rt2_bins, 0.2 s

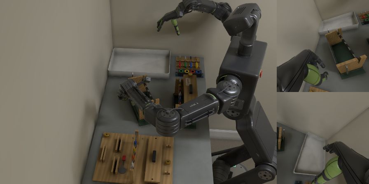R 470 -247 329, 0 0 -100, 100 1 0, 96, tips 15 -12 123, 21 106 124, 4 106 125, -13 107 122, -28 104 102. L 490 222 178, -17 -12 -98, -76 65 5, 5, tips 15 -32 123, 16 -61 124, 6 -44 71, -10 -40 63, -21 -40 57. Base. Camera -61 1376 1390, 30 -68 -67, -92 -40 -1

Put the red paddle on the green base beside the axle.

0 128 128 128 128 128 128 0 128 128 128 128 128 128 128 128 128 128 128 128 128 128 128 127 151 125 122 132 74 232 128 132 129 128 125 129 128 128 131 128 128 131 127 128 130 128 128 128
